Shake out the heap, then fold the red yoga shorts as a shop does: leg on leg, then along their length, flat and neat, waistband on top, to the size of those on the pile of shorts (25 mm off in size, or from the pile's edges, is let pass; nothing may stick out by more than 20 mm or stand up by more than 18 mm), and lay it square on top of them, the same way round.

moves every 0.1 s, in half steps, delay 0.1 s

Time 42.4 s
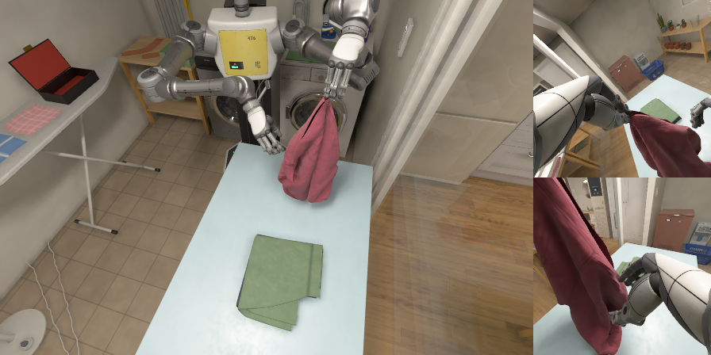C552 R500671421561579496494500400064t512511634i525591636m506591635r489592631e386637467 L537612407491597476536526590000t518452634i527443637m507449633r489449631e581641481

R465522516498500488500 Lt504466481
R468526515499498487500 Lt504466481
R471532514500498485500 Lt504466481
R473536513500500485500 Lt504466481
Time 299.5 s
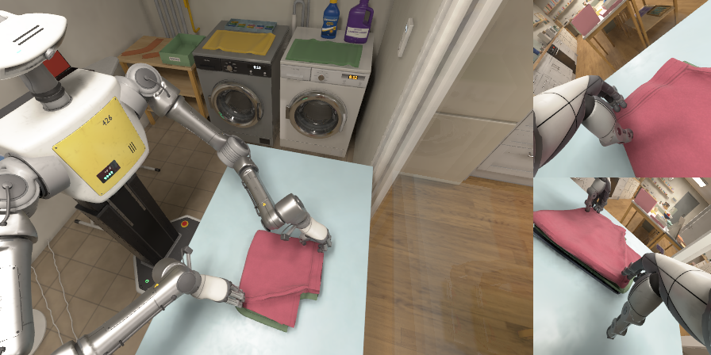C552 R451730303502600499598498482103t509490633i525613635m506612635r489613632e376645243 L529735345494600502404494528044t514480634i525419635m507419635r489418631e456686424

R501522503 L497498501
R501516503 L497490501i501498500
R499512502 L499476502m499498500
L498458504500500500500
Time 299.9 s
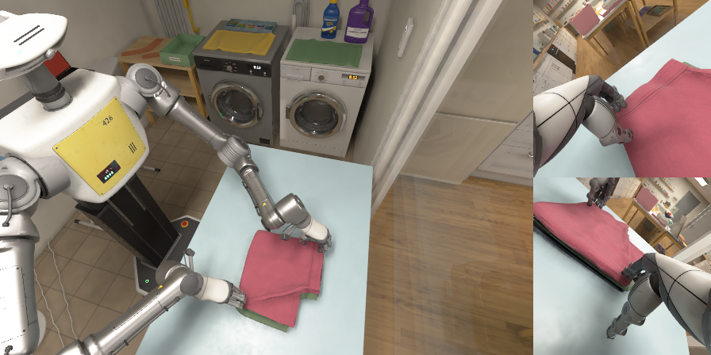C552 R451735303502600500598498482103t509490633i525613635m506612635r489613632e376648244 L529734345493600502404493528045t514480634i525418636m507418636r489418631e456686424

L497456503m499500500
L497472501i499501500m501501500
R497496501 L499490502m501501500
R499488502i500498500
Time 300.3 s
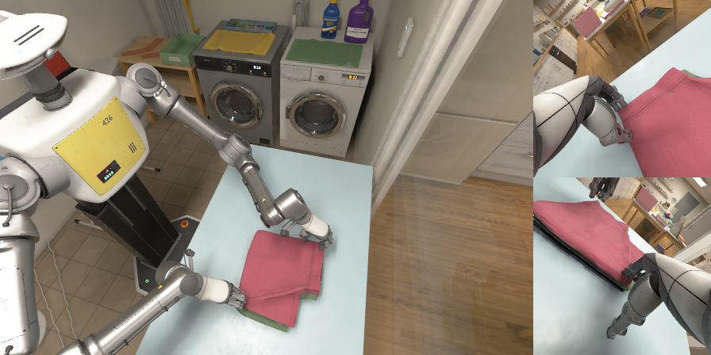C552 R451735303502600499598498482103t509490633i525613635m506613635r489613632e376649244 L529727345494600502404493528045t514480634i525418635m506418635r489418631e457685424

R499476502
R499462502i500499500
R499462502i500501500
R498478504
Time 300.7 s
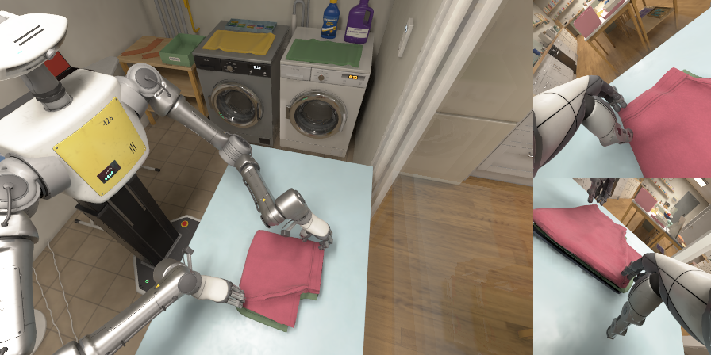C552 R451730303502600499598498482103t509490633i525612635m506612635r489613632e376646243 L529728345493600502404493528045t514480634i525419635m507418635r489418631e457685424

hold
hold
R499496502 L496488505t500502500i500498500m500499500r500498500
R501492503 L491476507t499505500i500495500m500495500r500495500
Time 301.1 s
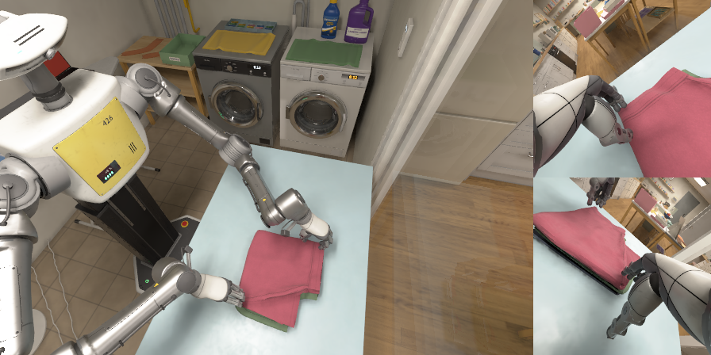C552 R451728303502600500598498482103t509490633i525612635m506612635r489613632e376644243 L529727345493600502404493528045t514480634i525419635m507418635r489418631e457685424

R503488503 L485468509t499508500i500492500m500492500r500492500
R502486505499500497500 L480466511t498510500i500490500m500490500r500490500
R502484505 L475470513t498511500i500489500m500489500r500489500
R502484505 L472474516t498511500i500489500m500489500r500489500
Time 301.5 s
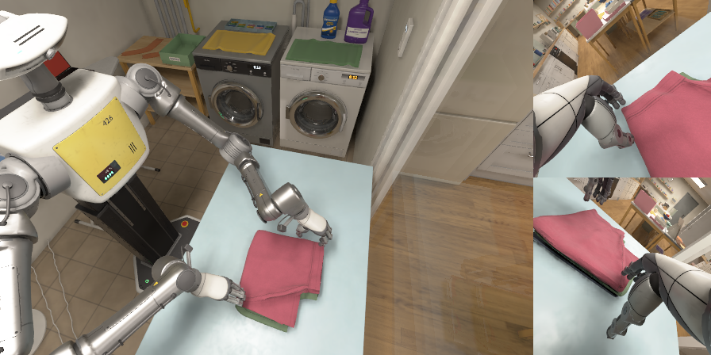C552 R452726304503600499598497482103t509490633i525612635m506612635r489613632e377643243 L526721347494600502404494528065t512490634i525408636m507408635r488408631e457685426

R502484505 L467480517t498511500i500490500m500489500r500489500
R502484505 L462484519500500500500t498510500i500490500m500490500r500490500e493510523
R504482506501500498500 L455488525501500498500t498510500i500491500m500490500r500490500
R504482506 L450488527499500497500t499508499i500492499m500492500r500492500
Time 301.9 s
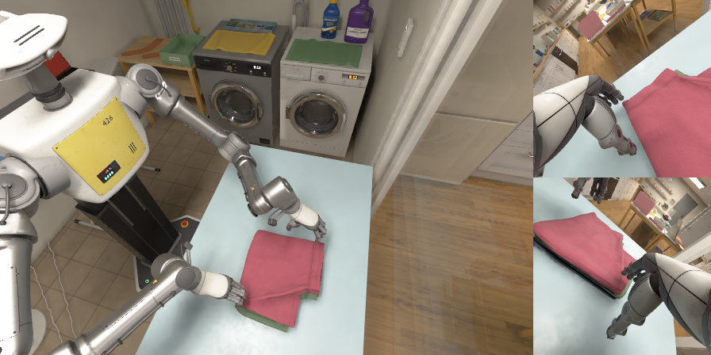C552 R453723304503600499598497482103t509490633i525612635m506612635r489613632e377642243 L519717350494600501404494528094t510504634i525394636m507394636r488393632e455688431

R504482506 L443490528499500497500
R504482506498500499500 L438490529499500497500
R504482506 L433492531500500496500
R502484505 L431494532500500496500
